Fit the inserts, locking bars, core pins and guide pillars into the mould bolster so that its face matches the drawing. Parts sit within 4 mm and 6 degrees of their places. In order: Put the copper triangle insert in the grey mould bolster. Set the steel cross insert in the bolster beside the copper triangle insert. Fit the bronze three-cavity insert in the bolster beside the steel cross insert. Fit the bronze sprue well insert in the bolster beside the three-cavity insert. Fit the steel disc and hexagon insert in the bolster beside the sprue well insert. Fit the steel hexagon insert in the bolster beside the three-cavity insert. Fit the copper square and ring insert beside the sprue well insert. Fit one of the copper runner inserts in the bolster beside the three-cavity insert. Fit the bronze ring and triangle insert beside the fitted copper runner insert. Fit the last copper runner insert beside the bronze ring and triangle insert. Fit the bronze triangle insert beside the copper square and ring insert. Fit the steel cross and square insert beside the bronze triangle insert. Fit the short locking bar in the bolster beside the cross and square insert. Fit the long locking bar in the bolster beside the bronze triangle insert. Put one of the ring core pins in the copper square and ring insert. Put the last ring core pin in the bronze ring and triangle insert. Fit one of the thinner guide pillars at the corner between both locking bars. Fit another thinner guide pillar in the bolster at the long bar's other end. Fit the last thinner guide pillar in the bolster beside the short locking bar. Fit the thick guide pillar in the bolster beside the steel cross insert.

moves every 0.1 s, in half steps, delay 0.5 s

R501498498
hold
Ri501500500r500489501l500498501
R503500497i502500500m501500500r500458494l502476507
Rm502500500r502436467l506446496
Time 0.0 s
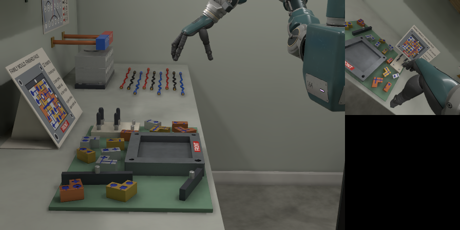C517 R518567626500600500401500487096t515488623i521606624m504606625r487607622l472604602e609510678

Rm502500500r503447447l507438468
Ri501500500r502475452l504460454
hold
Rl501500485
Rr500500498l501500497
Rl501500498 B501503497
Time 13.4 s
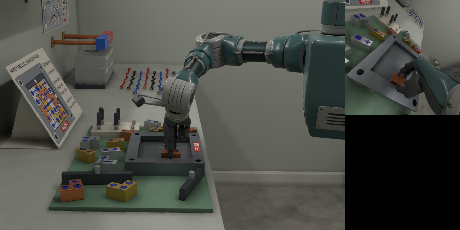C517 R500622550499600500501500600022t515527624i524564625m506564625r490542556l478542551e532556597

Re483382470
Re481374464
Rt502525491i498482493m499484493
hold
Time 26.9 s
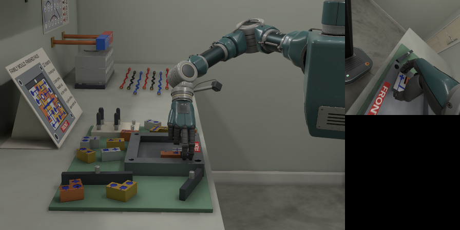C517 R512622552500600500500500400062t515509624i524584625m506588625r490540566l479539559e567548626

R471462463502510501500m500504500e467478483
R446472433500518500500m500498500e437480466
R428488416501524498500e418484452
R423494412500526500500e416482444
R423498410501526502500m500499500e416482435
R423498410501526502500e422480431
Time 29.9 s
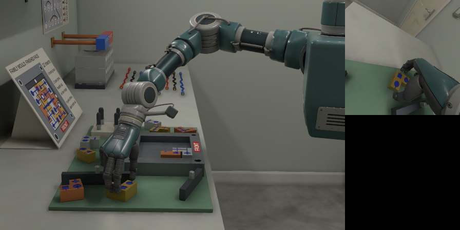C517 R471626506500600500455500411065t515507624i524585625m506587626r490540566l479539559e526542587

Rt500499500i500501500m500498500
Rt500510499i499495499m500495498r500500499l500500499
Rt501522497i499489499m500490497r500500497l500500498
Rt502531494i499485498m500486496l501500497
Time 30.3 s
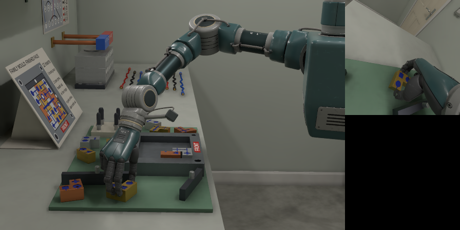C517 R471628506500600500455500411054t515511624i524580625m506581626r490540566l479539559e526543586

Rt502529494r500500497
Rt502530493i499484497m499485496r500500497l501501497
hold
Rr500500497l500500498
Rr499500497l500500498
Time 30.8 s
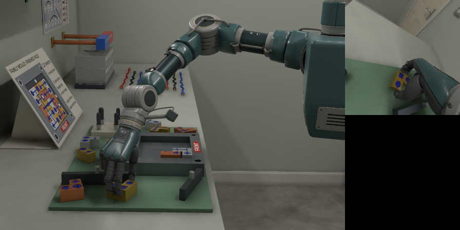C517 R471628506500600500455500411051t515513624i523579625m506579625r490540564l479539558e526543586

R503496497
R503478497e502486501
R504454501i499485498r500501498l500501498e507472506
R510426515500496500500e520464526
R523410536500492500500
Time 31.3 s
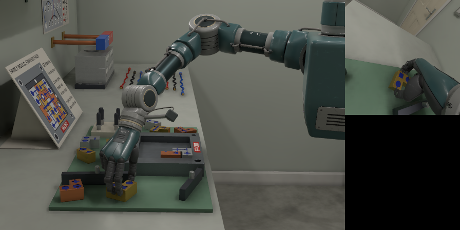C517 R471628506500600500455500411050t515514624i524578625m506579625r491540560l479539554e526543586

R539424561500488500500
R550452580500484500500t502529494r500502499l500501499
R555482592500482500500e562516582
R557492593500482500500e566520576
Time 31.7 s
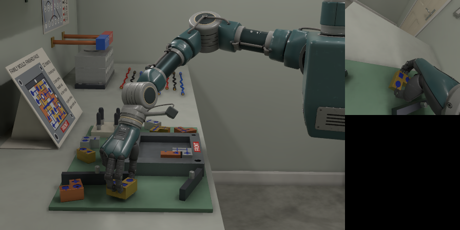C517 R471624506500600500455500410050t515514624i524578625m506579625r490540558l479540553e526540587

R557498593501482498500e570522571
R558498591501480498500e571528565
R557498593500480500500e577524561
R557498593500480500500e575522552
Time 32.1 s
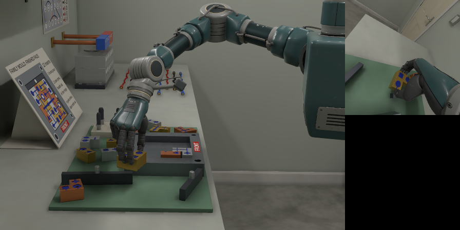C517 R479610520500600500464500407050t515514624i524579625m506579625r490542556l478541551e539537604

R557498595501482498500e576518546
R555498592501482498500e574518539
R556502590501482498500e575518535
R554506583500482500500e567516527
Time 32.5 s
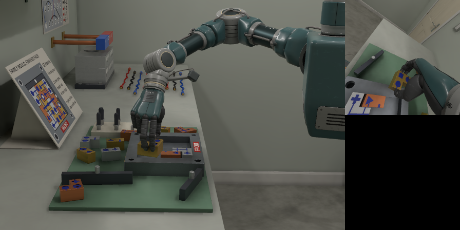C517 R489610538500600500475500403050t515514624i524578625m506579625r490543556l478541551e550540615

R540514565500486500500e551512518
R524516540501492498500e528512510
R512510518501496498500e508506502
hold
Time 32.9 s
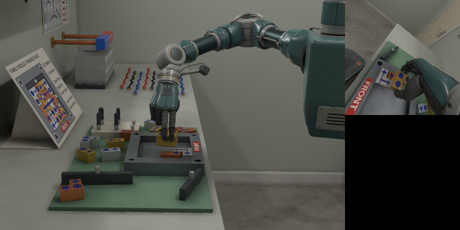C517 R501610558500600500488500401050t515514624i524578625m506579625r490543556l478541551e566544626

hold
hold
hold
R501496496501500498500
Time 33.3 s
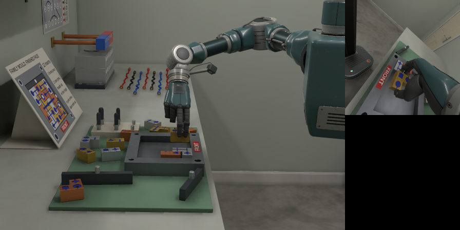C517 R509613572500600500498500400050t515514624i524578625m506578625r490543556l478541551e577547630

R501498496
R501514496
R501532496
R502538499
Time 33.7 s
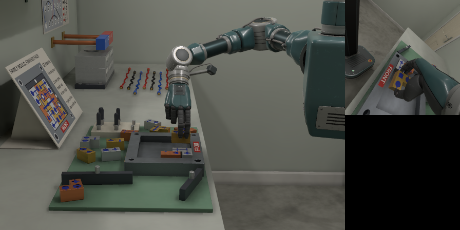C517 R510614573501600500499500400050t515514624i524578625m506578625r490543556l478541551e578547630

R502530499
R503516497500500500500
R504506495
hold
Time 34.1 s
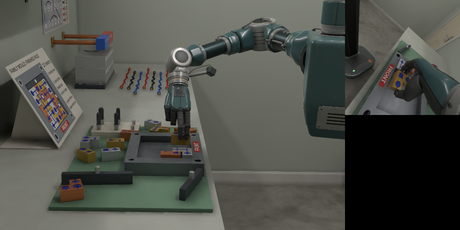C517 R510617572502600500499500400050t515514624i524578625m506578625r490543556l478541551e577547630

hold
R502496499
hold
hold
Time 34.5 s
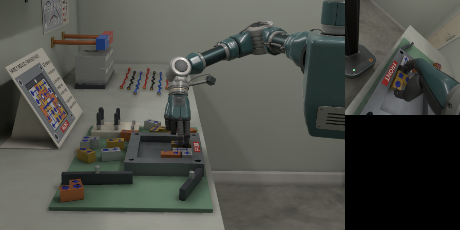C517 R510623572502600500499500400050t515514624i524578625m506578625r490543556l478541551e576550629

hold
R501498498t501516498i499492499m500493499
Rt501500500i500499500m500499500
Rt500499500i500501500m500501500
R501498496498500499500t500499500i500502500m500502500
R500494500489500501500t500499500i500503500m500503500
R501492502481500501500t500499500i500503500m500503500
R501490504475500501500t500497500i500504500m500504500r500500503l500500502
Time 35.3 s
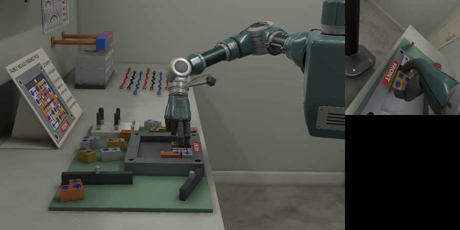C517 R510623573502600500499500400051t515513624i524578625m506579625r490543556l478541551e576550629

R501492502475500501500t500498500r500499504l500499503
R503496488485500502500t500499500r500498507l501498506e504506501
R505498474t500501500l500499503e494498498
R505498468r500500504
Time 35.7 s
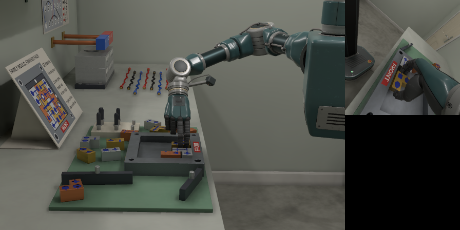C517 R510622573502600493499493400057t515510624i524581626m506581626r490543556l478541551e577552630

R504500472t500505500r500500502l500500502
R504500476t500507500r500500502
R503500480
R504500485t500508500r500500502l500500502
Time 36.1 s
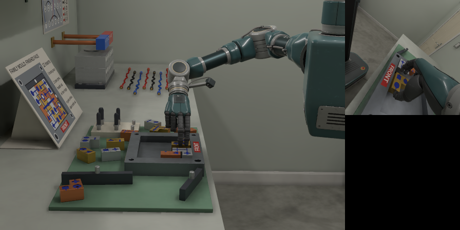C517 R510621571501598482499482402064t515505624i524584626m506584626r490541562l478540556e578553630

R502498492t500508500r500499501
R500498500t500508500
R498496506t500507500l501499501
R500498506t500506500
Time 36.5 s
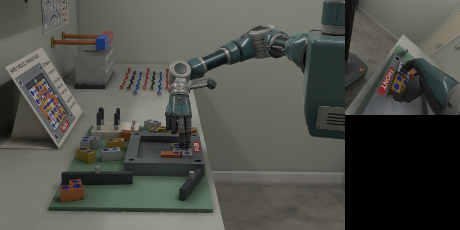C517 R510621567501598482499482402064t515505624i524584626m506584626r490541565l478540557e578553630

R501498502
hold
Rt500501500
hold
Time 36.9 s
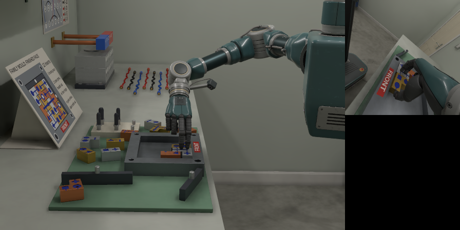C517 R510621567501598482499482402059t515511624i524584626m506584626r490540566l478539559e577553630

Rt501500500
hold
Rt501499500
R501496498t500497500i500502500m500502500
R499478502t500490500i500507500m500507500
R496458513501502498500t500490500i500508500m500508500
R481458547505508497500t500492500
R464474584509516498500
R456488606513518497500
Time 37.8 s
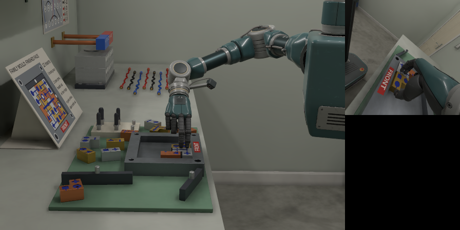C517 R510621567501598482499482402057t515512624i524584626m506584626r490540566l479539560e578553630

R455496612513520497500
R453498611513520497500
R453500611513520497500
R454508608515518500500
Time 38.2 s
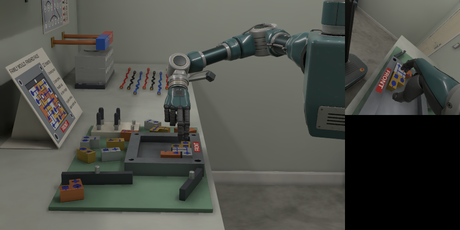C517 R507614574501599484495484401075t515502624i524592626m506592626r490540566l479539560e579551630

R458518600515516500500
R470532571511512499500e464494488
R485536537506508500500e472498490
R494524513e487502494
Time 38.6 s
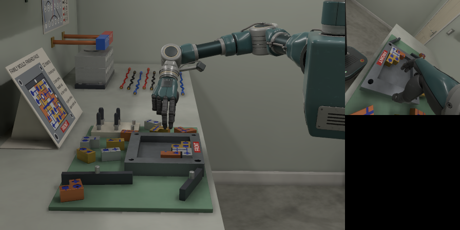C517 R498614598502600492481492402076t515501624i524592626m506592626r490540566l479539560e577551630

Re492504498
hold
hold
hold
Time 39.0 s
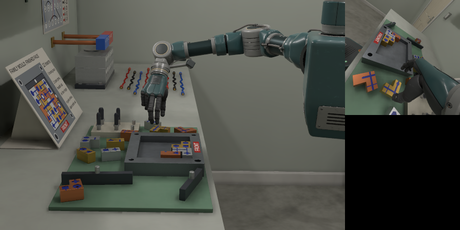C517 R490619616502600499471500404076t515501624i524592626m506592626r490540566l479539560e570551627

hold
R501514498t500505500i500496500m500495500
R500530500
R500536500t500505500i500496500m500495500
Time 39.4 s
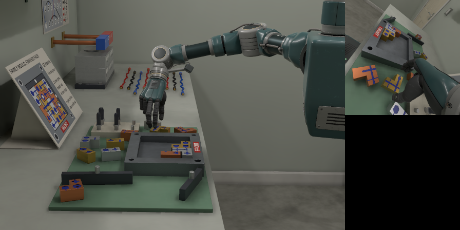C517 R489621618502600500470500405076t515501624i524592626m506592626r490540566l479539560e570551627

R499530498501500502500t500504500i500496500m500495500
R501518496t500504500i500496500m500495500
R503506497t500504500i500496500m500495500
R502498499500500500500t500504500i500496500m500495500
Rt500504500i500495500m500495500
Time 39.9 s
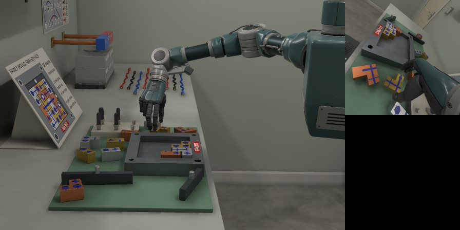C517 R489624618502600500470500405070t515504624i524589626m506589626r490540566l479539560e569553627

Rt500504500i500495500m500495500
Rt500504500i500495500m500500499
Rt500499500i500495500
Rt500507500i500497500m500496499
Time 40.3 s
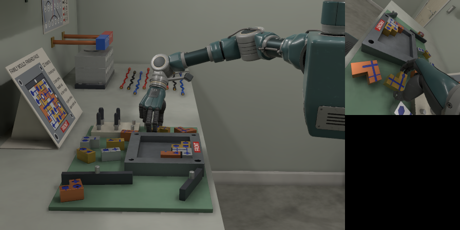C517 R489628618501600500470501405060t515509624i524585626m506583626r490540566l479539560e568555627

Rt501520497i499491499m500489498r500501498l500501498
Rt502533492i498485497m500483496r500500497l501500497
Rt502535492i498483497m499483496
R501498496t502535491i498481496m499481495r500500497l501500497
